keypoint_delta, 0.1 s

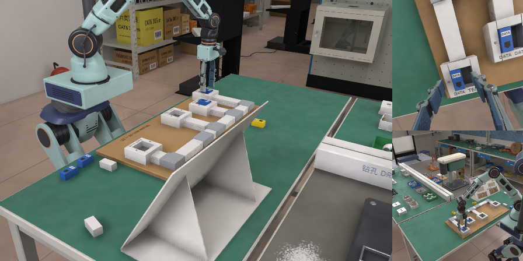R 60 535 1532, 0 100 -1, -53 -1 -85, 63. Base. Camera 613, 1 45 89, 100 -2 0

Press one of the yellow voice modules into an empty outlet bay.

R500498497500500499499500499 B500500500
